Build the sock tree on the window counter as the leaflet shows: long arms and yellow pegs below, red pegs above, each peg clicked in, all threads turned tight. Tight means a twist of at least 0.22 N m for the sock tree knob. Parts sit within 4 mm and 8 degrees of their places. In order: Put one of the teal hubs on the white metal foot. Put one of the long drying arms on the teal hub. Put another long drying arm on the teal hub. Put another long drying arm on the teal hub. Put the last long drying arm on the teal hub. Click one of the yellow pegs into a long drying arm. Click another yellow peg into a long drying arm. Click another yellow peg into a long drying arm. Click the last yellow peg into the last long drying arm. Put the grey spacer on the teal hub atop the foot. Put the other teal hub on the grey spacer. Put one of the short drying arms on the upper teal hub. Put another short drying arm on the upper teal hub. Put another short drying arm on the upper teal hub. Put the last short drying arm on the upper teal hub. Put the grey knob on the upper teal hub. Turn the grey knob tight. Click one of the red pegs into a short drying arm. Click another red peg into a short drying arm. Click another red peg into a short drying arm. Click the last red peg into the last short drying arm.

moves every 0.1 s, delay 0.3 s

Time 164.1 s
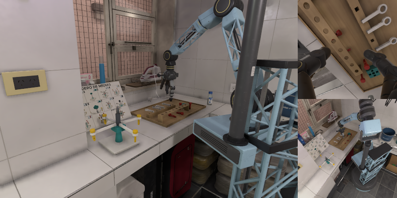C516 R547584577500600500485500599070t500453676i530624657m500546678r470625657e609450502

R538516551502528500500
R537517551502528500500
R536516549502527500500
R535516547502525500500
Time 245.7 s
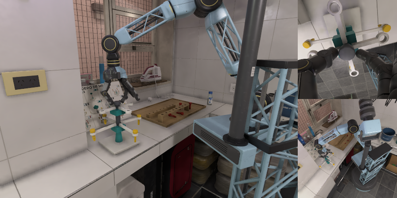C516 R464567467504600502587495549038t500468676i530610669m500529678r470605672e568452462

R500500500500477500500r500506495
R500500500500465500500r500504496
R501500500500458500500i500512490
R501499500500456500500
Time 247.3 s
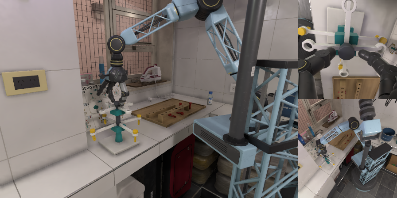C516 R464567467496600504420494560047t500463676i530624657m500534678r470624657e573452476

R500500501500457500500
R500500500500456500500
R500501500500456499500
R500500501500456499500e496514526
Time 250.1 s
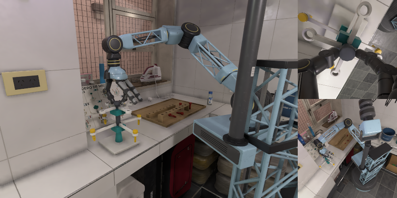C516 R465567467505600498591495459031t500472675i530618663m500526677r470618662e562483521

R500499500500547501500i500492505r500492505e510480485
R500499500500547501500i500492505r500492505
R500499500499547501500i500492504r500492505
R500499500500547500500i500495502r500491504
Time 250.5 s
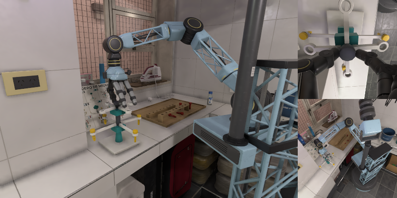C516 R465567467504600496561495421031t500472675i530608670m500526677r470608669e565476515

R500499500500548500500i500497501
R500499500500548500500i500496502r500495502
R500499500500547501500
R499499501500546501500e506485477
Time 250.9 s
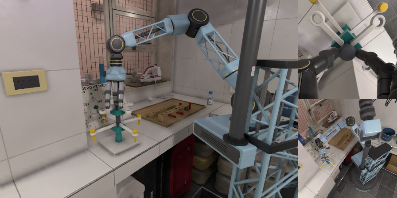C516 R465567467500600495495495400031t500472675i530598675m500526677r470599674e569468507

R500499501500546500500
R500499501500545500500
R499499501500544500500
R500499502500544501500
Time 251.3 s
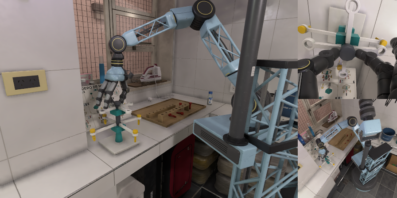C516 R465568467496600496431495428031t500472675i530595676m500526677r470595676e572460496

R500499502500544500500
R500499502501544500500
R500499502501543500500e499495483
R500499502501543500500
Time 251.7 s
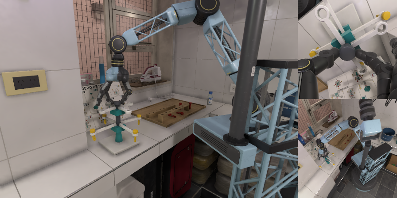C516 R465568467495600499401495487031t500472675i530595677m500526677r470594676e574455486

R500499502500544500500
R501499502500544500500
R501499502500544500500
R501499501501543500500
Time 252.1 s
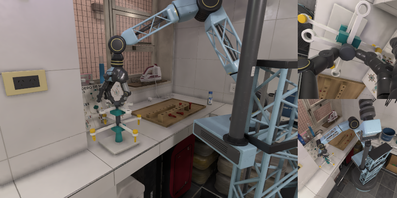C516 R464568467496600502413495550031t500472675i530594677m500526677r470594676e573453478

R501499501501543500500
R501499501500544500500
R501499502500544500500
R501499501501544500500
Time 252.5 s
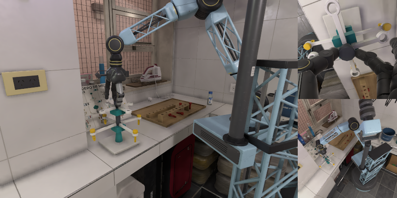C516 R464568467498600504462495592031t500471675i530594677m500526677r470594676e571452471

R501499501501544500500e496501493
R501499501500544500500
R501499501500545500500
R501499501500539500500
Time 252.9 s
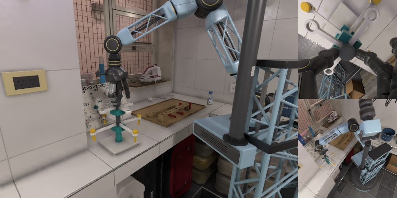C516 R464568467501600505527495596031t500471675i530594677m500525677r470594676e569452466

R501499501500528500500m500475490
R501499501500516500500t500508497m500488496
R500499500500507500500t500499500m500500501
Rm500501500
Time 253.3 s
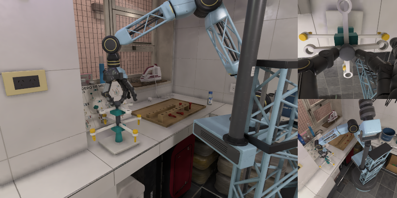C516 R464568467504600503579495561031t500471675i530594677m500526677r470594676e568452463

hold
Rt500499500m500500499
Rm500501500
Rt500495500i500504498m500505500r500504498
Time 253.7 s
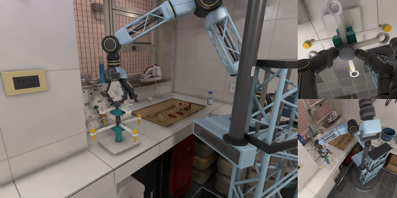C516 R464568467504600502587495548035t500469675i530594677m500528678r470594676e568452462

Rt500493500i500517491m500506500r500515492
Rt500495500i500520488r500517491
R501500500500498500500t500498500i500520487r500521487
R501500500500491500500i500514490r500517488
R501499500500482500500i500511492r500512491
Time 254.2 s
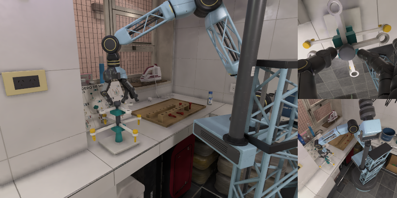C516 R464568467504600502587495549045t500465675i530604672m500533678r470602672e568452462

R500499500500470500500r500507494
R500500499500460500500i500503497
R501500500501456500500i500503497r500502498
R501500500500456500500
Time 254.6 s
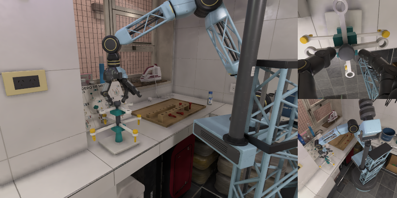C516 R464567467504600503576495565047t500464676i530622659m500534678r470622659e568452463

R501499500500456500500i500504496
R500500501500457500500
R500500500500457500500e504501514
R501500500500456500500
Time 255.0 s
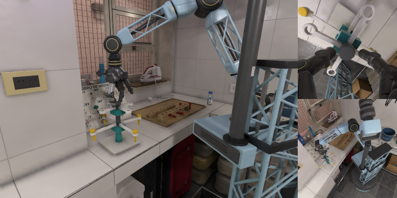C516 R465567467501600505521495598047t500464676i530622660m500534678r470624657e569452466

R501500501500456500500
R500499500500457500500i500505496
R500500500500457500500
R501500501500456500500i500503497
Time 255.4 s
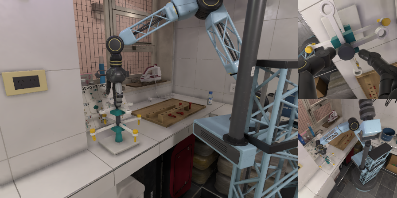C516 R464568467497600505457495590047t500464676i530622660m500534678r470624657e571452471

R501500501500456499500
R501499500500457499500e501505520
R500500500500457500500
R500500501500457500500
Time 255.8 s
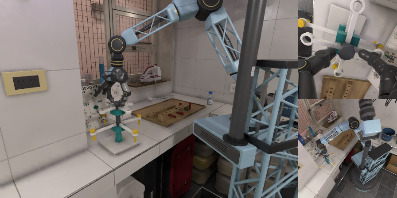C516 R464568467495600503411494545047t500464676i530625656m500534678r470624657e573452477

R500500501500457500500
R500500500499456500500
R500500500500455499500e497513526
R500500500500455499500
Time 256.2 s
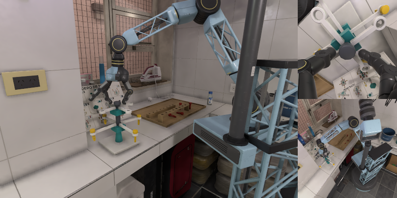C516 R464567467495600500402495481047t500464676i530625656m500534678r470624657e574455485

R500501500500455500500
R500500501500454500500
R500500500500453500500
R499501500500453499500e491521527
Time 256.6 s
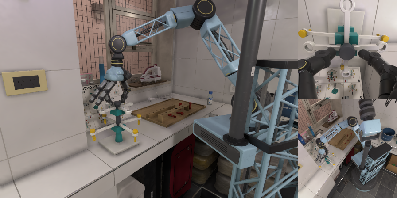C516 R464567467497600496436495424047t500464676i530625656m500534678r470624657e572460495

R500501500500453499500
R500500500500453500500
R500500500500453500500
R500500500500453500500e489523520
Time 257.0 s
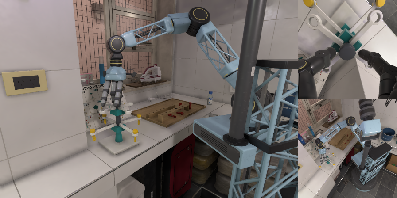C516 R464568467500600495501495400047t500464676i530625656m500534678r470624657e570467506

R500500500500454500500
R500500499501457500500
R500500499501466500500
R500501499500477499500t500501500m500499500e493512508
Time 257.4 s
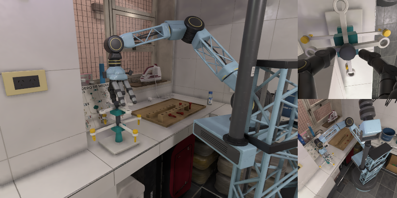C516 R464567467503600496566495425047t500464676i530625656m500534678r470624657e566476516

R501500500500489499500t500505500m500495500
R500500500500498500500t500508500m500492500
Rt500511500m500489500
Rt500504499i500498502m500493498r500499501
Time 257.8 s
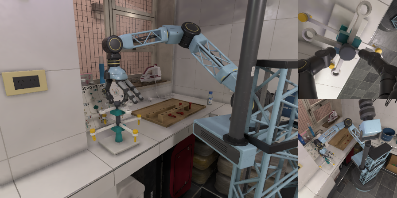C516 R464568467505600498592495461047t500464676i530625656m500534678r470624657e563483521

Rt500510497i500493506m500484495r500494505
Rt500516494m500474489r500493506
R500499500500502500500t500517494i500493506m500473489r500492506
R500499500500509500500t500518494i500492506m500472489r500492506
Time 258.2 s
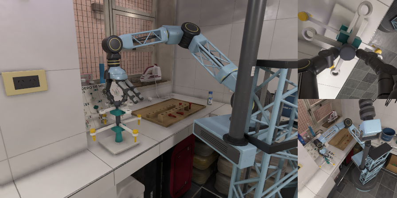C516 R464568467505600498592495461034t500470676i530624657m500528678r470624657e562483521

R500499500500519500500i500492506r500492506
R501499500500531500500i500492506r500492505e506487491
R501499500500541500500i500492505r500492505
R501499500500546500500i500492505r500492505
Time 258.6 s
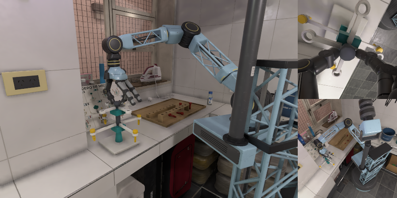C516 R464568467505600497588495453032t500472675i530615665m500527677r470615665e563483520

R501499500500547500500i500493504r500492505
R500499500500548500500i500493504r500492505e510480481
R500499500500548501500i500494503r500492504
R500499500500547501500
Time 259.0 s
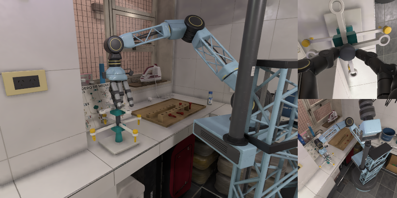C516 R464568467503600495544495411032t500472675i530606671m500527677r470605671e566475515

R500499500500547500500i500496502
R500499500500547500500i500496501r500497501
R500499500500547500500
R500499500500546501500i500497501e506486478
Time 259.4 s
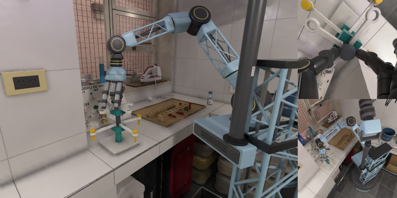C516 R465568467499600495475495403032t500472675i530599675m500526677r470597675e570466505

R500499500500545501500
R500499501500544500500
R500499500500544500500
R500499501500544501500
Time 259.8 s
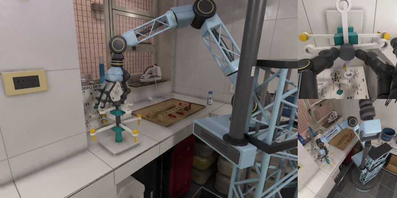C516 R465568467496600497419495442032t500471675i530595676m500526677r470594676e572459494

R500499501500544501500
R500499501500543500500
R500499501500543500500
R500499501500544500500
